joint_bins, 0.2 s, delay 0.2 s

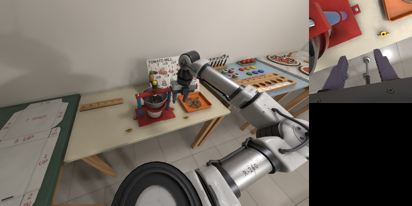R joints 71 99 -75 111 -76 100 -149, 671 -113 167, 0 1 -100, 19 -98 -1, 48. Torso joints 535. Camera 251 4 568, 70 4 -71, 5 -100 0

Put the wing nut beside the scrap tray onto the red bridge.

136 118 115 125 114 120 115 111 128
